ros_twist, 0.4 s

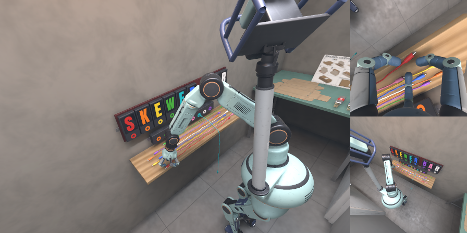R 382 379 824, 19 13 -97, 85 47 22, 35, tips 0 -26 133, 22 12 132, -22 13 133. Base. Camera -244 711 1661, 68 -47 -56, -62 -78 -10

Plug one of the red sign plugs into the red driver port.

twist: {linear: {x: -0.006, y: -0.017, z: 0.004}, angular: {x: 0.35, y: -0.27, z: 0.57}}
gripper: {position: 0.035}
thumb: {thumb_x: 0.000, thumb_y: 0.000, thumb_z: 0.000}
index: {index_x: 0.000, index_y: 0.000, index_z: 0.000}
middle: {middle_x: 0.000, middle_y: 0.000, middle_z: 0.000}
cmd_vel: {linear: {x: 0.000, y: 0.000}, angular: {z: 0.000}}
